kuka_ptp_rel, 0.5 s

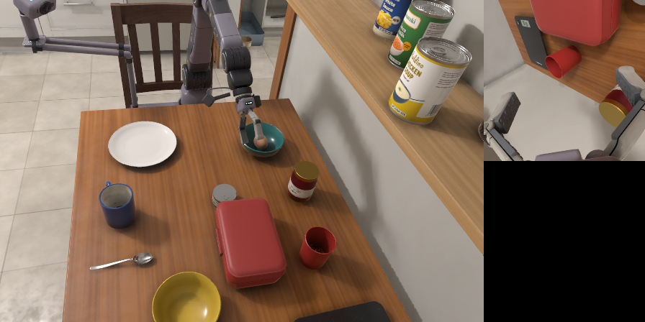R joints -4 13 93 5 26 -96, 534 45 210, 74 9 -67, -66 -7 -75, 92. Camera 1109 -189 779, -65 25 -72, 24 96 11

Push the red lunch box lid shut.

END
